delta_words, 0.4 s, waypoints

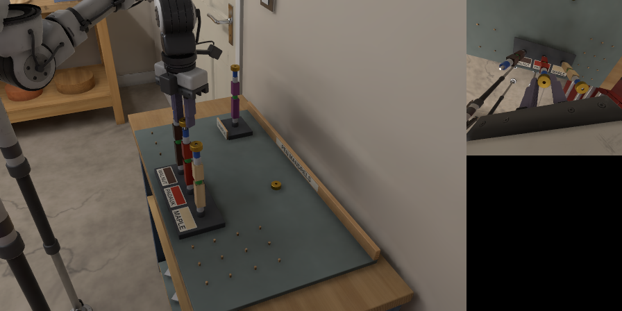R -107 444 757, 0 100 0, 76 0 -65, 24. Base. Camera 685, 0 58 81, 100 0 0

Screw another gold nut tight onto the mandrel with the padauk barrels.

R right 1 down 8 cw 17 close 24 B500500500
